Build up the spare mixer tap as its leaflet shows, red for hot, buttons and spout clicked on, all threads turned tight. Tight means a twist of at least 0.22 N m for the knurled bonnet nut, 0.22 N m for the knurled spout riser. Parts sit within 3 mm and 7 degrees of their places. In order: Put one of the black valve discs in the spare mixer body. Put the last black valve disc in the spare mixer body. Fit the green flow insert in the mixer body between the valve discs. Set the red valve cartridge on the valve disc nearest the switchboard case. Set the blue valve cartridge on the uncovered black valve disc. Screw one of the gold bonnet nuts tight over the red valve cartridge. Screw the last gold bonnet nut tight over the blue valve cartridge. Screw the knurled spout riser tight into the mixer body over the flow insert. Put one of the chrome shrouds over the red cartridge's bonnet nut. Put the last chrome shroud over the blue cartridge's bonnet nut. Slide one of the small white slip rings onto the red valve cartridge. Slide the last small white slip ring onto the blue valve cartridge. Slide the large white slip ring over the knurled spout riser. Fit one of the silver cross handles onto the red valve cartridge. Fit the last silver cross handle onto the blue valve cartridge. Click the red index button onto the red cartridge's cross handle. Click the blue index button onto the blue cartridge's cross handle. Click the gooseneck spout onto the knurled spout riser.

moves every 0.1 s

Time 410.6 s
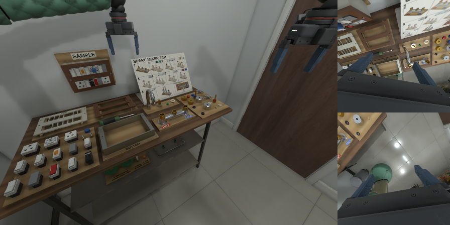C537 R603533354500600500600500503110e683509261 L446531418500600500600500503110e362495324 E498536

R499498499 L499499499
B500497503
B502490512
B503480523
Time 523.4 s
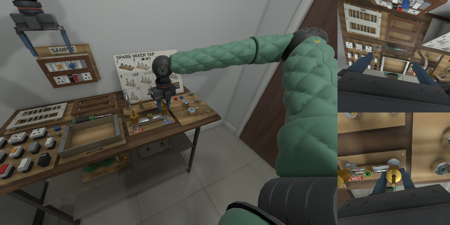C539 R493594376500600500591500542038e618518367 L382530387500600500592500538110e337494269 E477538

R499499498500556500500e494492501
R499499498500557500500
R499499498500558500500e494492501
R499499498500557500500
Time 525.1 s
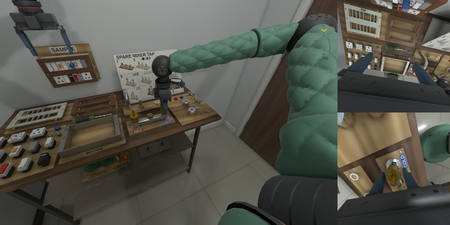C539 R493594376500600500525500403048e616510365 L382530387500600500592500538110e337494270 E477538

R500498499500476500500
R500499499500456500500e497509505
R500499499500446500500
R500498499500444500500e497509505
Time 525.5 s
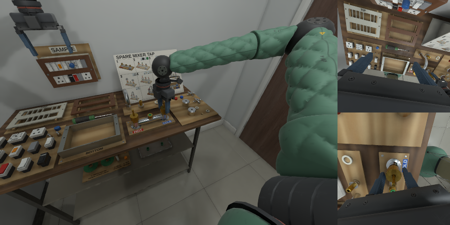C539 R493594376500600500570500429048e617513366 L382530387500600500592500538110e337494270 E477538

R500499499500443500500
R500499499500443500500e496509505
R500499499500443500500
R500498499500443500500e496507504
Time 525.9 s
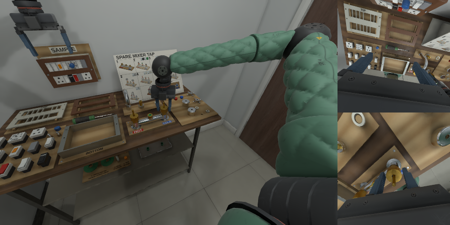C539 R493594376500600500600500505048e618517367 L382530387500600500592500538110e337494270 E477538

R500499499500444500500
R499498499500443500500
R500498498500443500500e495510505
R500499498500443500500
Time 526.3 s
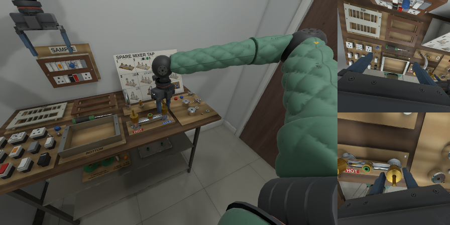C539 R493595376500600500565500576048e618520367 L382530387500600500592500538110e337494270 E477538

R500498499500443500500e496506504
R500499499500443500500
R499499499500443500500e496506504
R500499499500444500500
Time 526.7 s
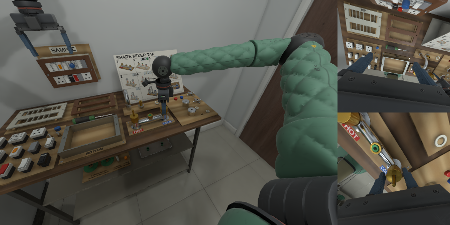C539 R493595376500600500487500599048e618523368 L382530387500600500592500538110e337494270 E477538

R500498499500444500500e496507504
R500498498500443500500
R499498498500443500500e496506504
R499499499500444500500
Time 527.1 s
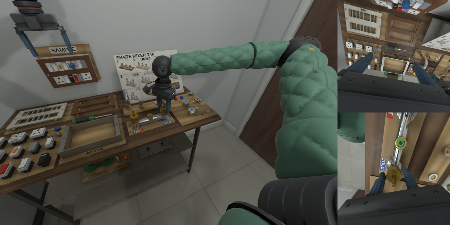C539 R493595376500600500419500558048e619525369 L382530387500600500592500538110e337494270 E477538

R500499499500443500500e496508504
R500499499500443500500
R500498499500444500500e498505503
R500499499500444500500
